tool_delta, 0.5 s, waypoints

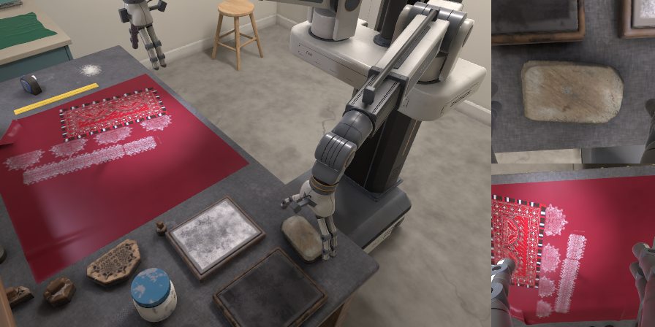R -288 482 939, 0 100 0, 62 0 -78, 126, tips 0 -75 146, 12 74 147, -12 74 147. L 137 734 508, -16 98 -10, -54 0 84, 126, tips 0 87 138, 12 -86 139, -12 -86 139. Camera 778, -1 70 71, 100 1 0

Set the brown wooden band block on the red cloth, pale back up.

R500500501500500500500 L496498521500500499492t500483508i500522508m500522508
